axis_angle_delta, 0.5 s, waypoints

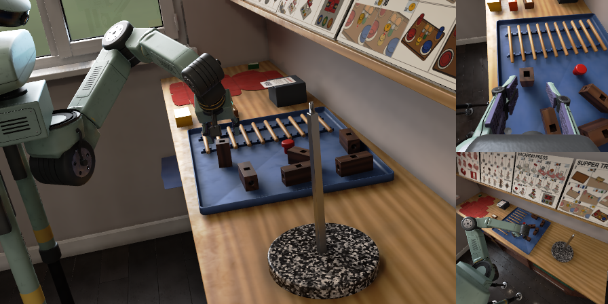R 618 30 120, 22 59 -78, 95 -30 4, 54. Base. Camera 384 -1121 564, 19 90 -39, 96 -26 -13

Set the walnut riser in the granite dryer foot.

position: -0.3 2.4 -1.8; rotation: 0.28 0.43 0.86 4.5
base: 0.0 0.0 0.0
